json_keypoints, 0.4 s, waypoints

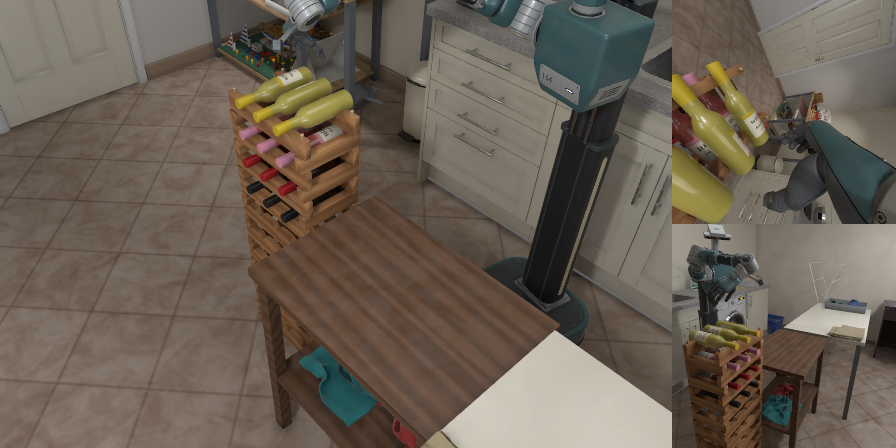R 585 -403 404, -54 -12 -84, 23 -97 -1, 75, tips 15 2 125, 21 92 126, 4 92 125, -13 93 122, -28 94 107. Base. Camera 1247 957 1146, -35 -65 -67, -88 48 -1
{"arm": {"points": [649.6, -388.6, 504.3, 574.4, -356.8, 404.4, 596.1, -449.1, 403.7], "thumb": [14.8, 2.0, 124.6], "index": [21.3, 92.0, 125.8], "middle": [4.2, 91.8, 125.4], "ring": [-12.5, 92.8, 121.9], "little": [-27.9, 94.0, 107.5]}, "base": [0.0, 0.0, 0.000]}

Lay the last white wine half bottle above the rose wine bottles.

{"arm": {"points": [659.1, -404.9, 510.7, 586.1, -376.9, 408.2, 612.0, -467.7, 408.4], "thumb": [14.6, 2.1, 124.7], "index": [21.3, 92.2, 125.8], "middle": [4.3, 91.9, 125.4], "ring": [-12.5, 92.9, 121.9], "little": [-27.8, 93.5, 107.8]}, "base": [0.1, 0.0, 0.000]}
